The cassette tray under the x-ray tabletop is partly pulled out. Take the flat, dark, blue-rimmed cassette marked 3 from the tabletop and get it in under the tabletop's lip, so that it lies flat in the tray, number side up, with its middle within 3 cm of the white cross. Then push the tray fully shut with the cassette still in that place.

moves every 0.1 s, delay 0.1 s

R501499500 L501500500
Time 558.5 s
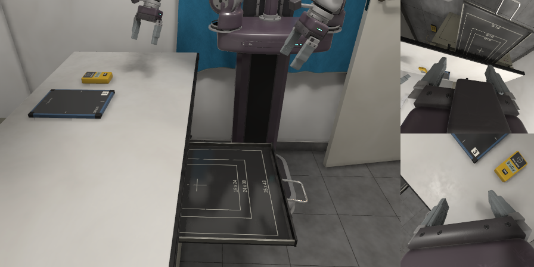C535 R442612573474590465415496552094e490501579 L567595475456590499509504400094e609498526

R501502500 L501502500
R501509500e500509500 L501509500e500509500
R501517500e500518500 L501518500e500518500
R501523500e500523500 L501524501e500523500
R501525500e498524501 L501525500e500523499
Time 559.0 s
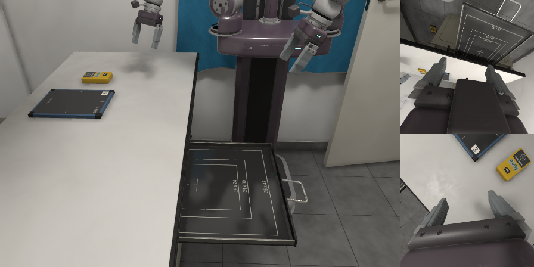C535 R442618573474590465415496552094e490505580 L567600475457590499509504400094e609502525

R501524500e499524501 L501524500e500523499
R501518500e502520499 L501519500e501521501
R501510500e505514498 L502511500e501516504
Re503505499
hold
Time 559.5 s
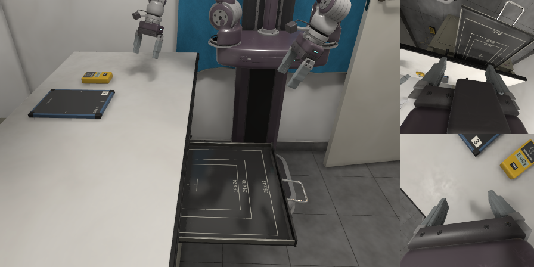C535 R442627573474590465415496552094e490516579 L567610475457590499509503400094e609513525

R501499501
hold
hold
R497500497 L502501497499500499500
R491501493 L504503491496500498500
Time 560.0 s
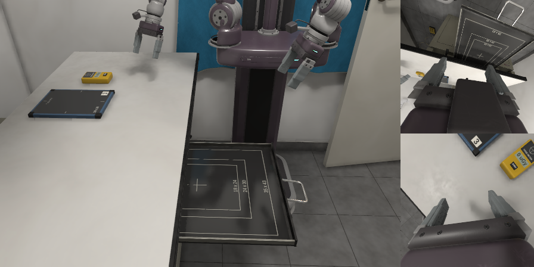C535 R442627573474590465415496552094e490516579 L567610475457590499509503400094e609513526

R480502485498500501500 L507508481492499496500
R468504477497501501500 L511514469488499494496
R459506471497501501500 L513517461485499492500
R456506468497501502500 L513518458483499491500
R455506467497501502500 L512517459482500490500
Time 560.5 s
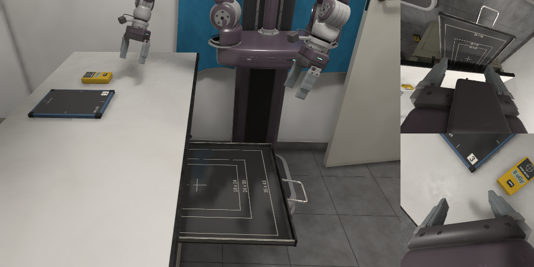C535 R427630563474589462415497553094e482521576 L571616461466592482509484402090e608516521

R454505467496501502500 L511516460482501491497
R454505467496501503500 L508512467485502493500
R454506467496501503500 L505509478490501495500
R454507468497501502500 L503504488494501497500
R454509468497501502500 L502501495
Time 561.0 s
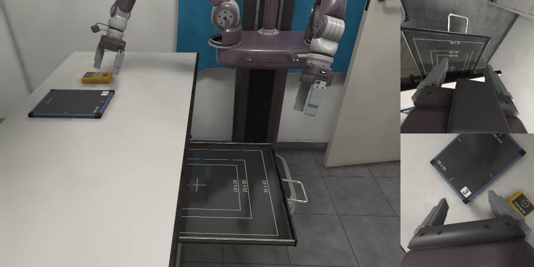C535 R404634545471586458416499554094e467531568 L575623445477589461504461408087e605521514

R455512469496501503500
R457516470496501503500
R459518471497501502500
R461517473497502502500
R470514479497501502500
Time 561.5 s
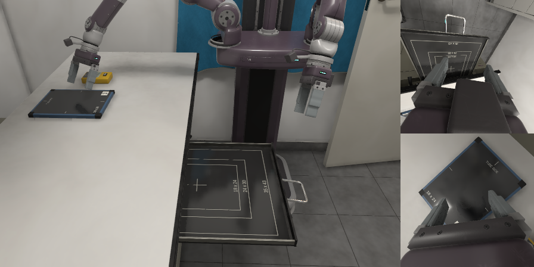C535 R381642529469583454417500556094e454549560 L575623444477589460503459409087e605522513

R480509486498501502500
R489503494
R496500498
hold
hold
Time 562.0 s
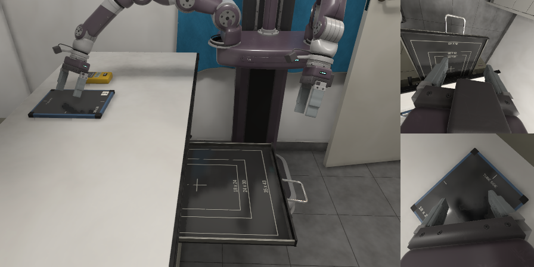C535 R373646523467582452418500557094e449560557 L575623444477589460503460409087e605522513

hold
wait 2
R502498502 L503499502
R502497502
hold
hold
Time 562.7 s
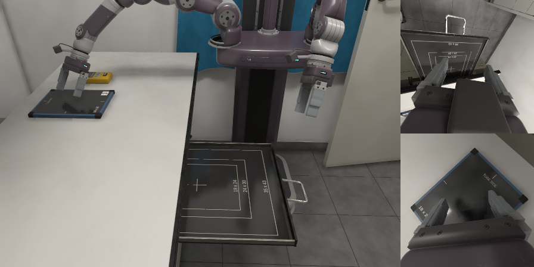C535 R373645523467582452418500557094e450559557 L576623445477589460503460409087e605522514

R501500501
R501502500
R501505500
R501510498
R501514498 L501502499499500500500
R501515498 L502511490496502497500
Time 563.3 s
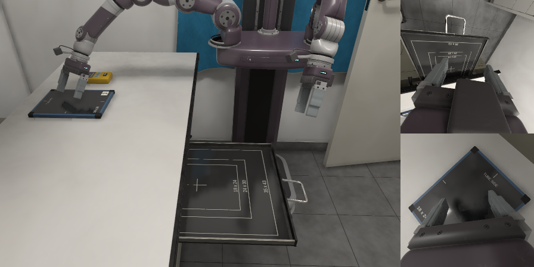C535 R373648523467582452418500557094e449561557 L576623445477589460503460409087e605522514

R502511498 L502522480492505494500
R508505494 L499528472488508493500
R516503490 L495528468485509493494
R528503482501500499500 L492525470484510494500
R538503476 L489521474484510495497
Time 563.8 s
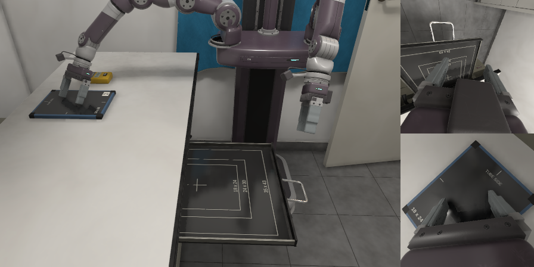C535 R376652521467581452418500557093e449563555 L575633434481584449490447416081e601533506

R543503474502500499500 L486517479485511497500
R542503474 L483515481486511499500
R532503481502499498500 L487510489489508500500
R517504491 L494504496494504500500
hold
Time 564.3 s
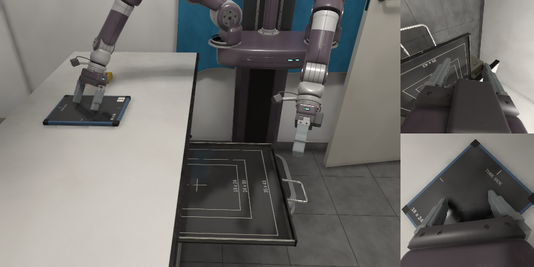C535 R394652509467583454418500557093e456552547 L568642423475571434474429434078e601555509

R503503501
R506503498 L500500499499501500497
R519503490 L492504496495505500500
R532503481501500499500 L483508493491509501497
R541503474502499499500e508496489 L477511494488512502500e497529501
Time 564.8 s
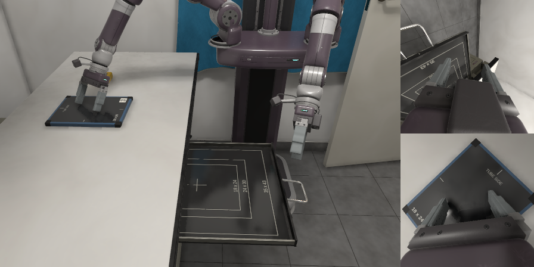C535 R397652507468583454418500557093e458551545 L566643422473568432471427439075e600556508

R545503471502499499500e507495488 L473511497487514504497e498531501
R547503471e508494486 L469510503488515505500e496527498
R547503471502500499500 L468509507489516506497
R547503471503500498500 L469510512489516507500
R548503471 L469509516490516508497
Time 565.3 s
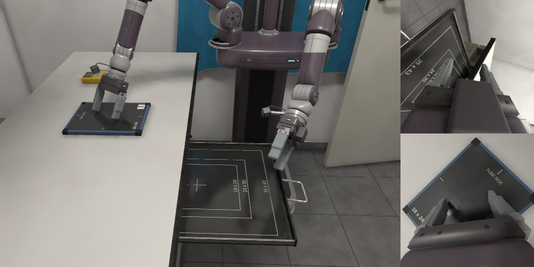C535 R418652493468584455418500557093e467544535 L551649421452551428464414463066e598569507

R547503472 L470507521491516508500
R547503472501499499500 L471506524492517509497
R547503472 L473506528493517510500
R547503472 L474505531495517510500
R547503472501499500500 L476504535496517510500
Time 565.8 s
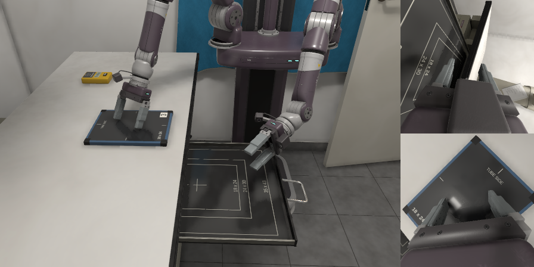C535 R441652478470585457418500557093e483543526 L536653431427532439470405487060e596580505

R547503472 L479504537496518511495
R547504472501499499500 L482504540497518512500
R548504473e538522505 L485503542498517512500
R542504477 L488501541500516511500
R538504477e511503492 L490500540500516511497e500519504
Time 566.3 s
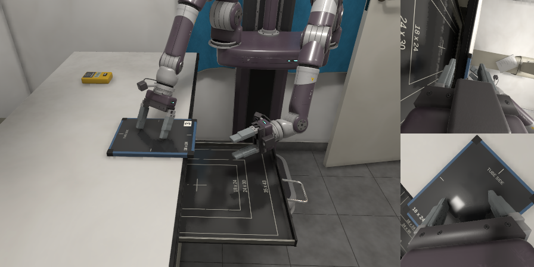C535 R463652464470585457418500557093e504552528 L525655451408513463487401499055e595590505

R529504483 L493500533500513509500
R518504491 L496500524500509507500
R510504496501499500500 L498499514501506504500
hold
hold
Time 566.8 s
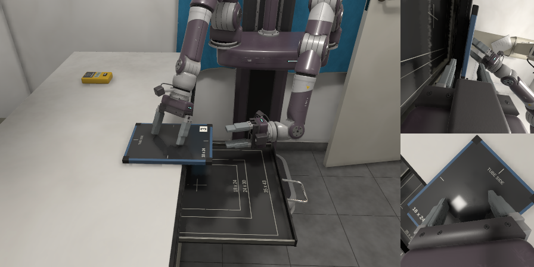C535 R475652456470585457418500557093e510553525 L522656465402500482500400500052e595596507

hold
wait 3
L500499499
hold
L500500500
hold
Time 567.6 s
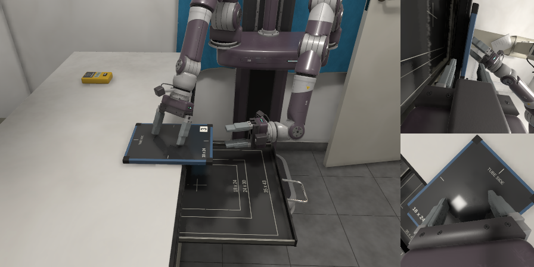C535 R475652456471585457418500557093e510553525 L522656465402500482500400499052e595597506

R502504501
R502501501 L499499500499500500497
R502492501 L493499500499500500497
R500479501 L485499499500500500494
R494462500 L474499499
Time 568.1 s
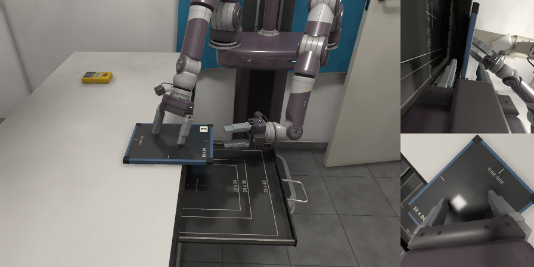C535 R476651456471586458418500557094e510552525 L519656464402500482500400500043e594597506

R489453501 L464499498500499500495
R486453501 L461499497
R485458501 L463500497500500500497
R489470501 L468500498500500500500
R493480501e495482498 L474499499
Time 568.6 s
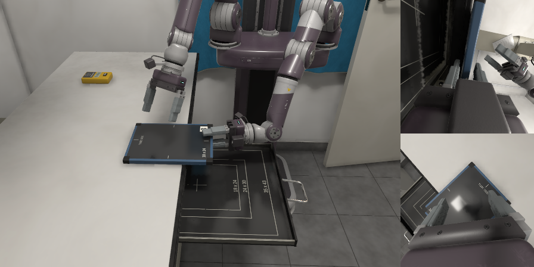C535 R469629456471586457417500556094e508532525 L501656463402500483500400500035e584602508

Re497491498 L483499499
R500496501 L490499499
hold
L499498501
hold
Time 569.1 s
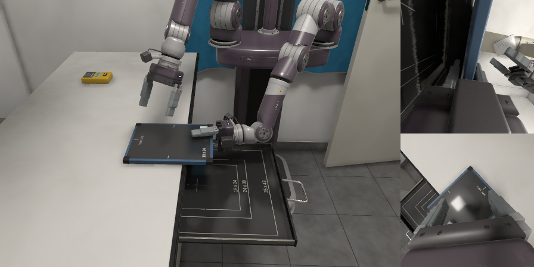C535 R468626456471586458417500557094e507527524 L494656462402500482500400500035e580605509

L501499501500500500465
hold
hold
hold
hold
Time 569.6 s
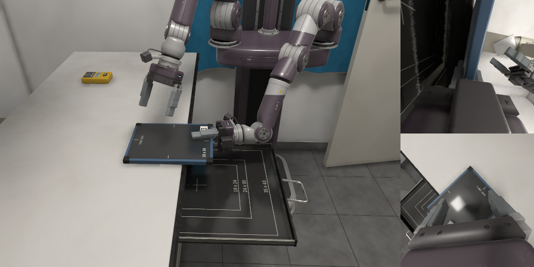C535 R468626456471586458418500557094e507527524 L494656462402500482501400500019e580605509

hold
hold
hold
L501497501
hold
L501497501
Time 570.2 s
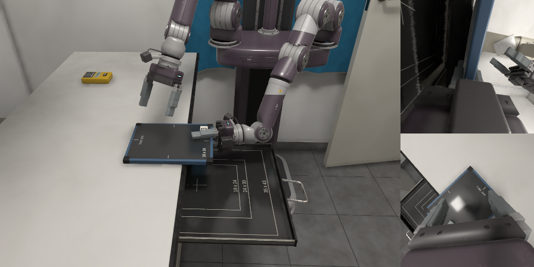C535 R468626456471586458418500557094e507527524 L494656462402500482500400500019e580605509

hold
hold
L504493501
L508488500
L517484498
Re499502499 L527482495e515487497
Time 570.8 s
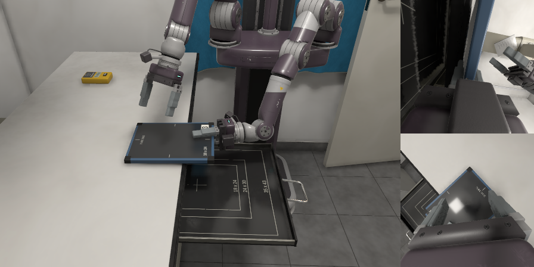C535 R468626456471586458418500557094e507527525 L496654462402502482498400499019e582599508

L540485491
L549490488
L554495486
L555496486
L555496486
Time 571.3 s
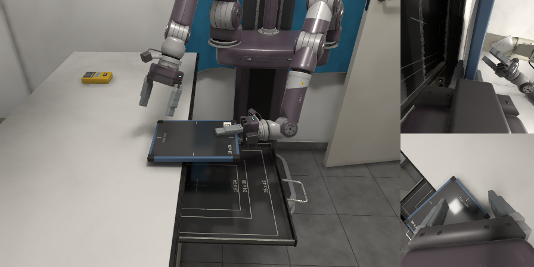C535 R468626456471586458417500556094e507528525 L516650458401502483498400499019e593594504

L554496486
L549496487e530505494
L543496489
L530496493
L519496496
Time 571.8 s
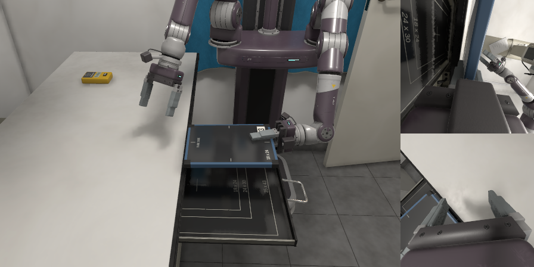C535 R468626456471586458417500556094e507528525 L542650451401502483498400499019e608593500

L509497498
hold
hold
L501497501499500503500
hold
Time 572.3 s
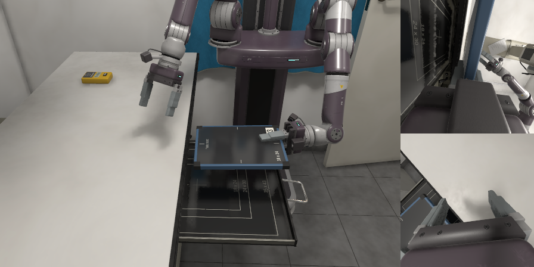C535 R468626456471586458418500557094e507528525 L547650450402502482498400499019e611593499

L501497501499500503500
hold
hold
L499501499499500501500
L498507495499500497500
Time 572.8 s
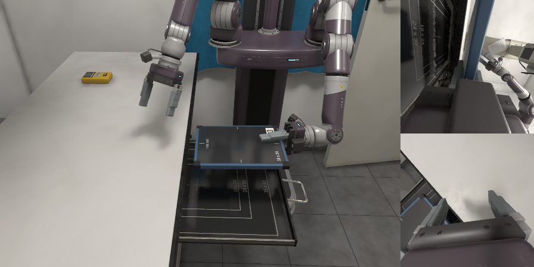C535 R468626456471586458418500557094e507528525 L547650450402501482499400500019e611594499

L495517490499500492500
L491524486499500489500
L484525488499500490500
L476521491499500492500
L467514496499500496500
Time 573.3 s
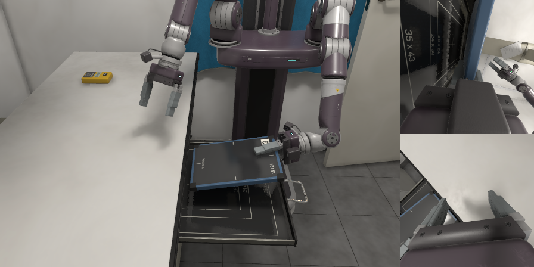C535 R468626456471586458418500557094e507528525 L542661444403518483481402500019e608597497

L460510500
L459507502
L461506503
L465504503e481517506
L471504504500501499510e485515506
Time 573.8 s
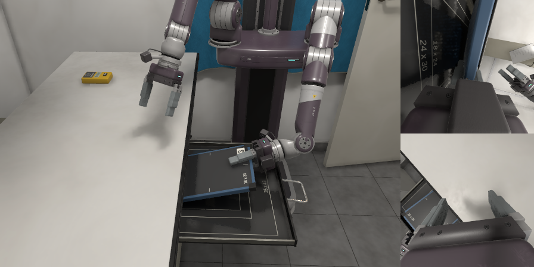C535 R468626456471586458418500557094e507528525 L522668443404524482476403501019e596605498

L479501502
L487500502500500500503
L494500502
L499499501500500500517
L502499501
